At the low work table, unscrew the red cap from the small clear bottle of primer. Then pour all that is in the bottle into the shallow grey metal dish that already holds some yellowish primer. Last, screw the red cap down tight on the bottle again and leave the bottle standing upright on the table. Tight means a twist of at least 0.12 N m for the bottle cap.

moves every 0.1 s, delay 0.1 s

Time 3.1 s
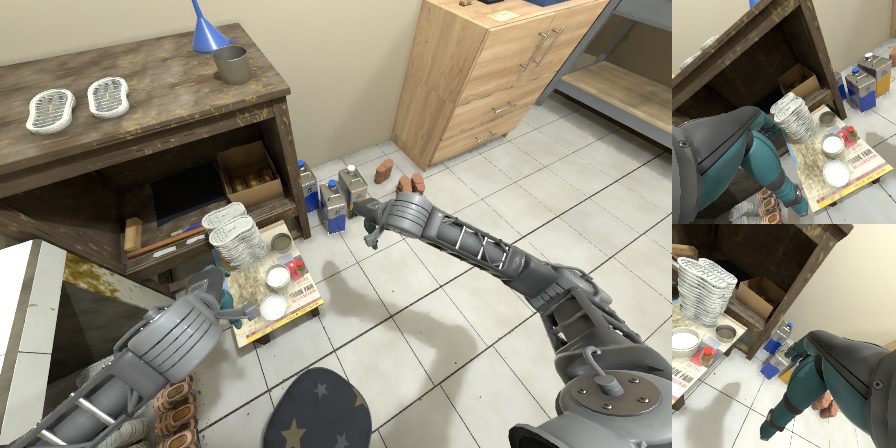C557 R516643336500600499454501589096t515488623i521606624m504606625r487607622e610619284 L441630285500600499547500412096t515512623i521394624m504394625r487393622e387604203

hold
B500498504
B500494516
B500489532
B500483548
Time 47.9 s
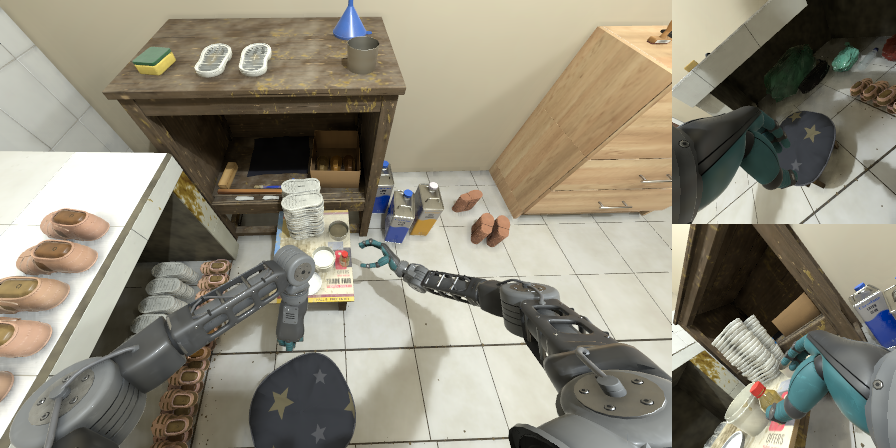C557 R524705346402520499497490600066t515506624i521587625m504587625r488588622e602628280 L468671275500600500511500599036t515479624i523428626m506428625r490460566e414601241

R515484500
R506492499
hold
hold
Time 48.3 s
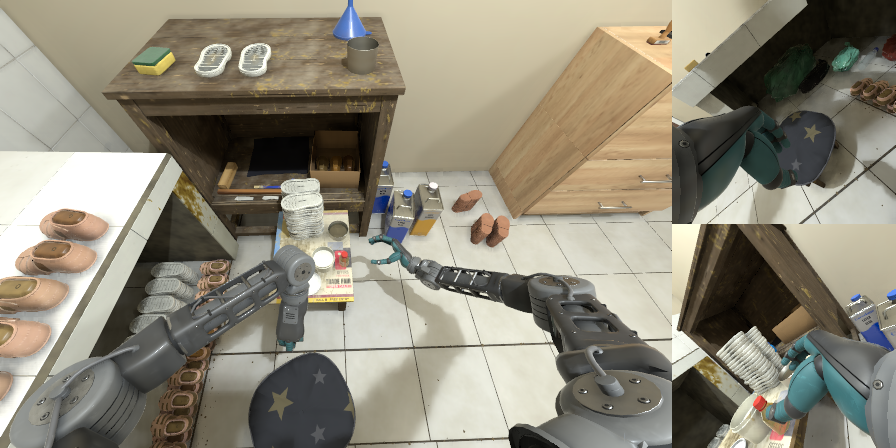C557 R531698346402520499497491600066t515506624i521587625m504587625r488588622e611621281 L468672275500600500511500599036t515479624i523428626m506428625r490460566e413601241

hold
hold
hold
R501500501
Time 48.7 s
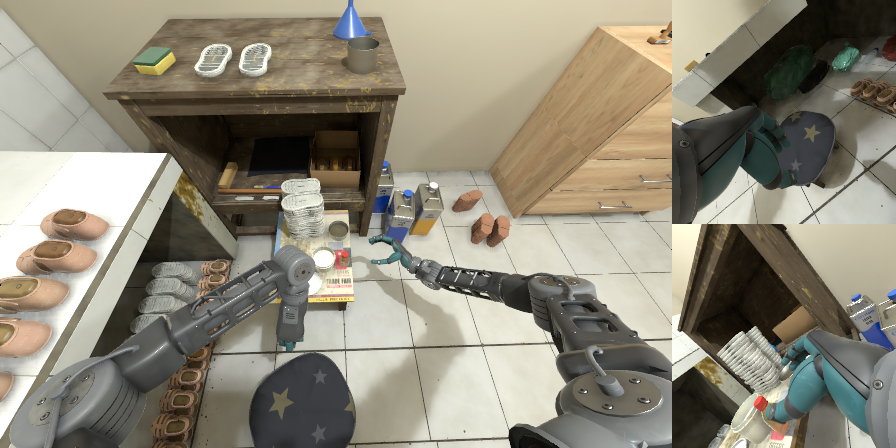C557 R531697346402520499497490599066t515506624i521587625m504587625r488588622e611621281 L468672275500600500511500599036t515479624i523428626m506428625r490460566e414601241

hold
R501500501
hold
hold
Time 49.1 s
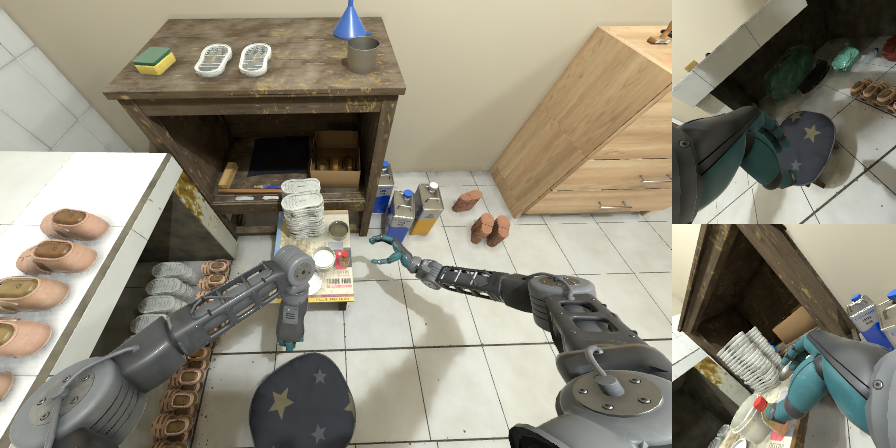C557 R531697346402519499497490599066t515506624i521587625m504587625r488588622e611621281 L468672275500600500511500599036t515479624i523428626m506428625r490460566e414601241

hold
hold
hold
hold
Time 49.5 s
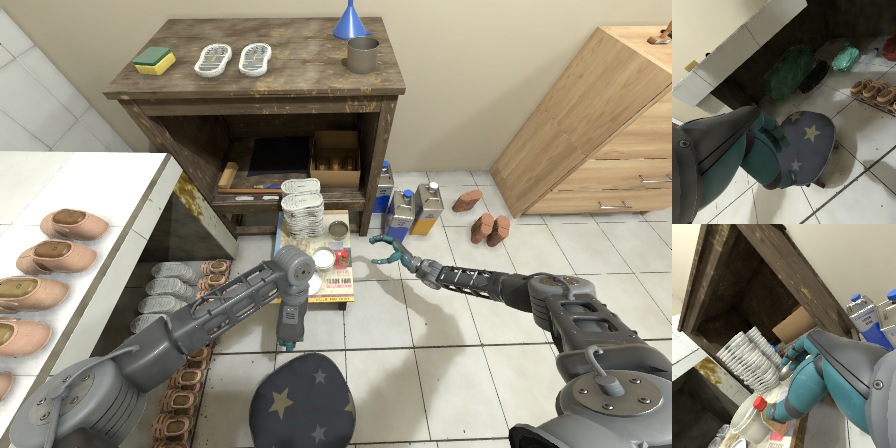C557 R531697346402520499497490599066t515506624i521587625m504587625r488588622e611621281 L468672275500600500511500599036t515479624i523428626m506428625r490460566e414601241

hold
hold
hold
hold
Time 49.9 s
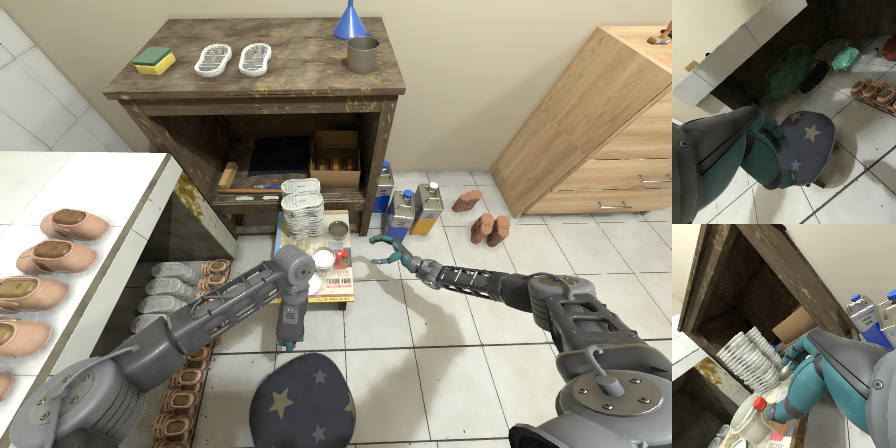C557 R531697346402520499497490599066t515506624i521587625m504587625r488588622e611621281 L468672275500600500511500599036t515479624i523428626m506428625r490460566e414601241

hold
hold
hold
hold
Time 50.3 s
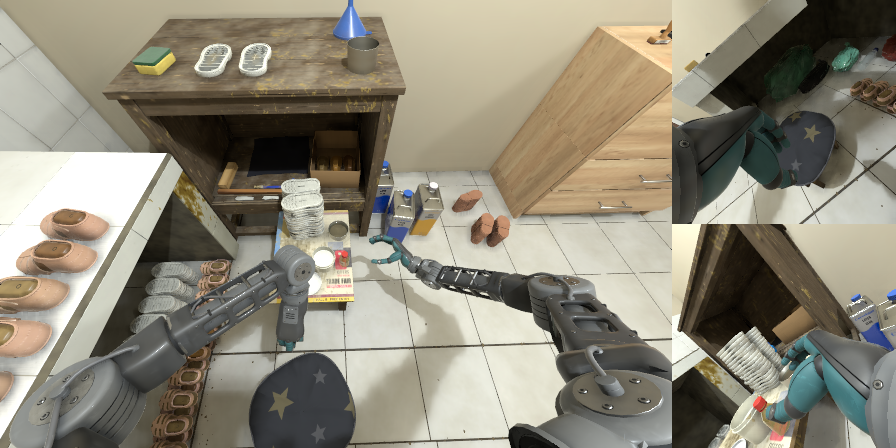C557 R531697346402520499497490599066t515506624i521587625m504587625r488588622e611621281 L468672275500600500511500599036t515479624i523428626m506428625r490460566e414601241

hold
hold
hold
hold
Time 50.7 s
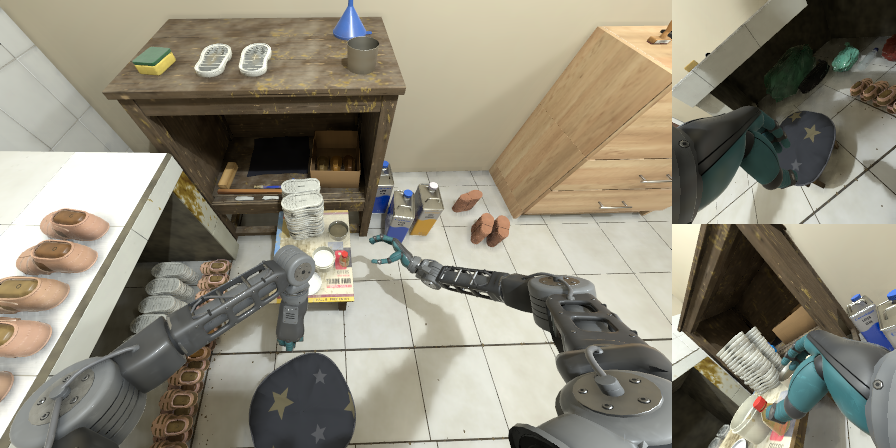C557 R531697346402520499497490599066t515506624i521587625m504587625r488588622e611621281 L468672275500600500511500599036t515479624i523428626m506428625r490460566e414601241

done
